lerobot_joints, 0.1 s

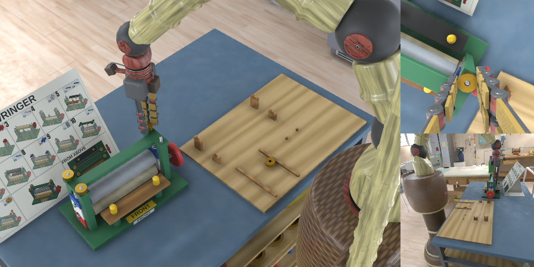R joints -14 28 33 75 0 44 168, 656 158 1053, 0 0 -100, 45 -89 0, 27. Torso joints 407. Base. Camera -245 782 2110, 52 -47 -71, -70 -71 -4
{"j1.pos": -14.1, "j2.pos": 28.4, "j3.pos": 33.2, "j4.pos": 74.7, "j5.pos": -0.1, "j6.pos": 43.6, "j7.pos": 167.5, "grip.pos": 21, "t1.pos": 407.0, "forward.pos": 0.0, "left.pos": 0.0, "turn_left.pos": 0.0}

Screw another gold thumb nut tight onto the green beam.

{"j1.pos": -14.1, "j2.pos": 28.6, "j3.pos": 33.1, "j4.pos": 74.5, "j5.pos": 0.3, "j6.pos": 43.7, "j7.pos": 166.8, "grip.pos": 14, "t1.pos": 407.0, "forward.pos": 0.0, "left.pos": -0.1, "turn_left.pos": 0.0}
